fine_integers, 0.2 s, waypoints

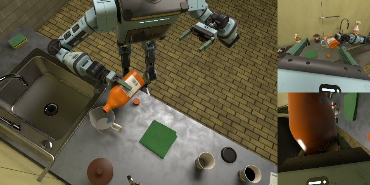R 484 -217 196, 74 67 -1, 0 -1 -100, 73. L 378 104 358, 45 -89 -9, -86 -41 -29, 110. Camera 913 -360 1138, -40 18 -90, 26 96 8
48384,-21711,19553,-14831,6531,-6601,7327,37821,10412,35786,15311,-12781,16788,11000

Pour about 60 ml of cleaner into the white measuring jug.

48299,-21699,19674,-14818,6521,-6609,6325,37772,10425,35799,15307,-12788,16791,11000
